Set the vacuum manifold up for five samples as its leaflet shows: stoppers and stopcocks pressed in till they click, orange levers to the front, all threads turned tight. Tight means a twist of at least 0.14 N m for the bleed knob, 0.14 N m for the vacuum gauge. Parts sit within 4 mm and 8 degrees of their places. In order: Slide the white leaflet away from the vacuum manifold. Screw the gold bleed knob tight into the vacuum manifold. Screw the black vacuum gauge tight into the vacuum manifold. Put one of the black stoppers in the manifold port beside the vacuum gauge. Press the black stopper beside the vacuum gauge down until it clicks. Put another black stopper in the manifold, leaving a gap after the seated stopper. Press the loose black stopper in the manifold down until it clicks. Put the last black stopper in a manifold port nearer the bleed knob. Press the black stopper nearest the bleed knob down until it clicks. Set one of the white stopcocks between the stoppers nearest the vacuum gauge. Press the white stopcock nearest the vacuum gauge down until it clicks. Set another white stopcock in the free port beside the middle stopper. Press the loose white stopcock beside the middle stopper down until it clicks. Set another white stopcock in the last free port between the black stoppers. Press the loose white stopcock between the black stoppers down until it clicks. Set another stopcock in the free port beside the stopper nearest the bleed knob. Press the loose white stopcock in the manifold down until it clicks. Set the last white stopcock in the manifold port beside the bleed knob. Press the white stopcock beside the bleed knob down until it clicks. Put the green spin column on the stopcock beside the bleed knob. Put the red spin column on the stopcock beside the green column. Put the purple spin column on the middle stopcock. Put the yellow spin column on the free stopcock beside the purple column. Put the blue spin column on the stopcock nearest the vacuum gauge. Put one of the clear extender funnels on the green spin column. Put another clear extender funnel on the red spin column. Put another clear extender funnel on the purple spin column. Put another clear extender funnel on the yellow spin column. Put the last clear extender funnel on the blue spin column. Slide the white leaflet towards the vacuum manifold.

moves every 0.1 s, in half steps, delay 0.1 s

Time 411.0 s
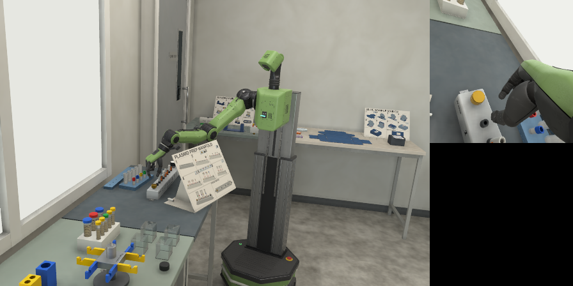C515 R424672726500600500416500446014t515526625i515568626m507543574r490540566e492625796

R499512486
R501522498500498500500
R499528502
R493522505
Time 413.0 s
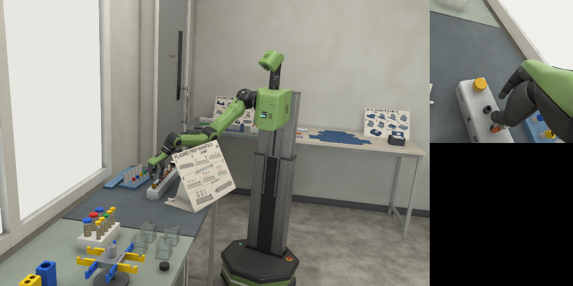C515 R428678733500600500414500450014t515526625i515568626m507543574r490540566e494634804

R504498497
R501484503500502500500
R499474506500504500500
R496474503
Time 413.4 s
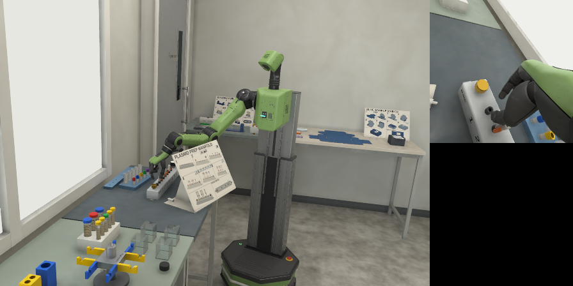C515 R428675733500600500413500450014t515526625i515568626m507543574r490540566e494634804

R492480493
R485490485500498500500
R483500481500496500500
R489502487
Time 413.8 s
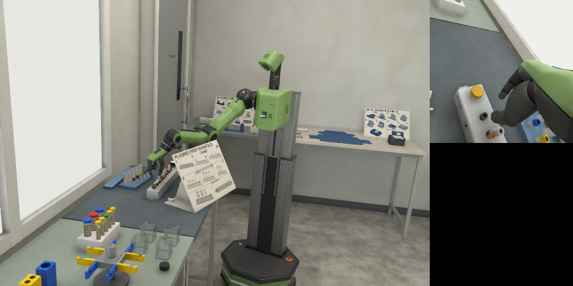C515 R425673731500600500414500449014t515526625i515568626m507543574r490540566e492630801

R496500495
hold
hold
R497498480500494500500
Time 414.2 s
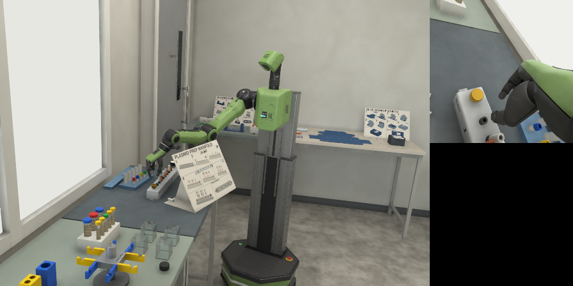C515 R425673730500600500414500449014t515526625i515568626m507543574r490540566e492629800

R495498463500490500500
R498502467500490500500
R500512484
R499522497
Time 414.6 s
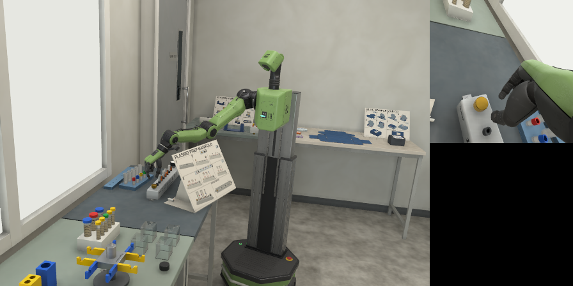C515 R424674724500600500417500444014t515526625i515568626m507543574r490540566e492622795

R498528504
R492520507
R485508508500502500500
R482500513500504500500
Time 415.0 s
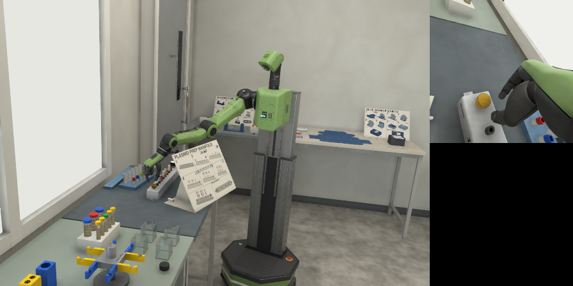C515 R422678726500600500417500444014t515526625i515568626m507543574r490540566e491621794

R483500518500506500500
R488500523500508500500
R496500525500508500500
R503500524500508500500
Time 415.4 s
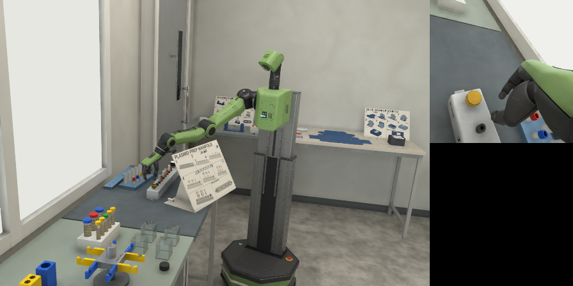C515 R420678730500600500414500449014t515526625i515568626m507543574r490540566e490623797

R509500521500506500500
R514500517500504500500
R516500513
R518500510500502500500
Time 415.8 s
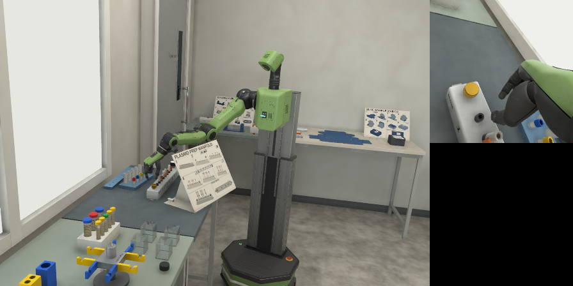C515 R422678734500600500412500452014t515526625i515568626m507543574r490540566e492630802

R519500506
R521500500500498500500
R519500494500496500500
R516500491500496500500
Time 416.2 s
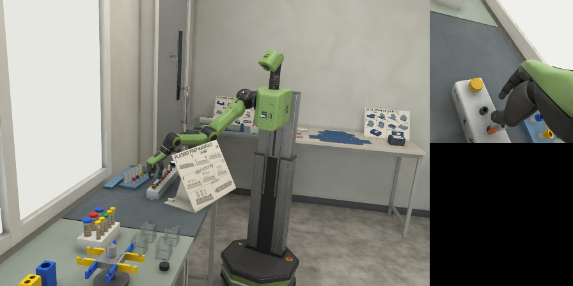C515 R426678734500600500413500451014t515526625i515568626m507543574r490540566e493634804

R516500488500496500500
R509500491500496500500
R504498497
R501484503500502500500
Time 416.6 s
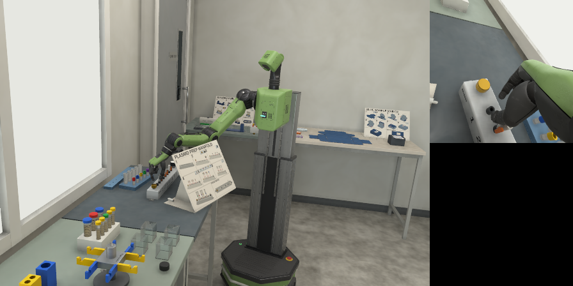C515 R428678732500600500414500449014t515526625i515568626m507543574r490540566e494634804

R499474506500504500500
R496474503
R492480493
R485490485500498500500
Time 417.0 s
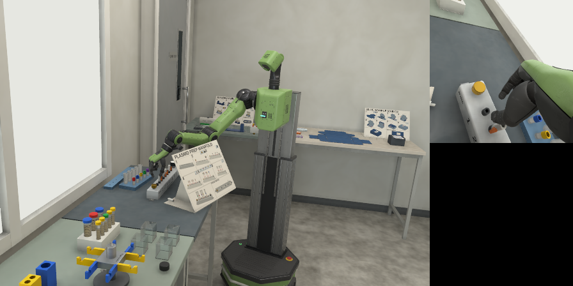C515 R427673733500600500413500450014t515526625i515568626m507543574r490540566e493633803

R483500481500496500500
R489502487
R496500495
hold
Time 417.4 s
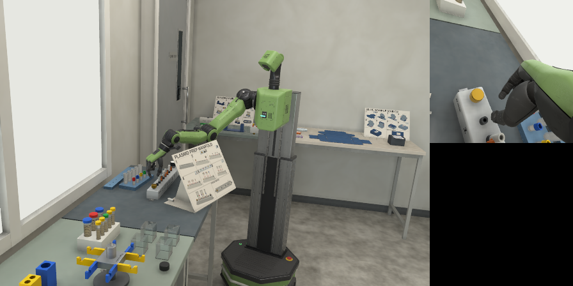C515 R425673730500600500414500449014t515526625i515568626m507543574r490540566e492629800

hold
R497498480500494500500
R495498463500490500500
R498502467500490500500
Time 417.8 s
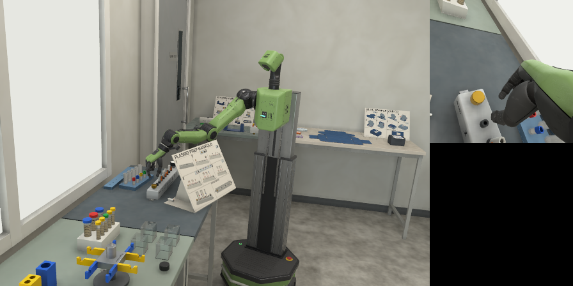C515 R424673726500600500416500446014t515526625i515568626m507543574r490540566e492625796

R500512484
R499522497500498500500
R498528504
R492520507
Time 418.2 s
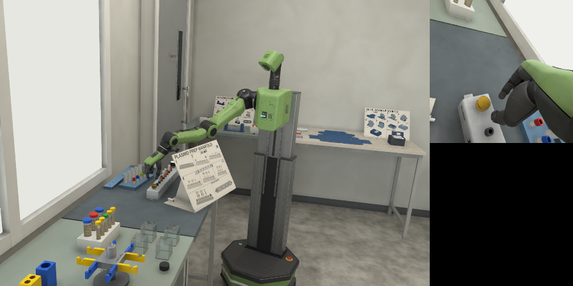C515 R424677725500600500417500444014t515526625i515568626m507543574r490540566e492622794

R484508509500502500500
R481500515500506500500
R483500518500506500500
R489500521500508500500
